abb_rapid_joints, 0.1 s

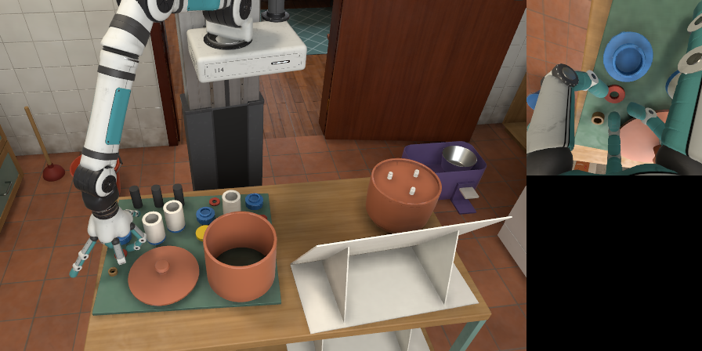R joints 42 62 83 0 34 -87, 502 -397 27, 0 0 -100, 71 71 0, 36, tips 0 -26 133, 113 -36 129, 15 21 133, -15 21 133, -113 -37 129. Torso joints 855. Base. Camera 1265 -246 922, -71 21 -67, 28 96 1
MoveAbsJ [42.0,62.5,83.0,0.1,34.4,-86.9], vmax, fine, tool0;
g_MoveTo 35.7;
Set_thumb [0.0,-25.9,132.8];
Set_index [112.8,-36.3,129.1];
Set_middle [15.0,21.2,132.7];
Set_ring [-15.2,20.7,132.8];
Set_little [-112.9,-36.7,128.8];
Set_torso [855.0];
Set_base [0.0,0.0,0.0];

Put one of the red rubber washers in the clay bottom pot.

MoveAbsJ [41.9,65.0,81.5,0.1,33.4,-87.4], vmax, fine, tool0;
g_MoveTo 36.3;
Set_thumb [0.0,-26.5,132.9];
Set_index [112.5,-36.8,128.4];
Set_middle [15.2,21.4,132.8];
Set_ring [-14.8,21.5,132.8];
Set_little [-112.6,-36.9,128.3];
Set_base [0.0,0.1,0.0];
